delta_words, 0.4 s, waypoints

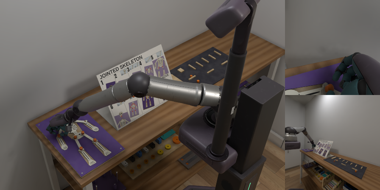R -405 1333 1207, -9 99 5, -98 -10 16, 10, tips 18 29 107, 18 65 108, 7 43 74, -10 40 66, -22 40 59. Base. Camera 1364, 0 66 75, 100 0 0

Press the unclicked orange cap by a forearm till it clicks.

R up 5 tipnear 1 tipright 2 open 1t500499500i500500500m500500500r500500500l501499501 B500499500
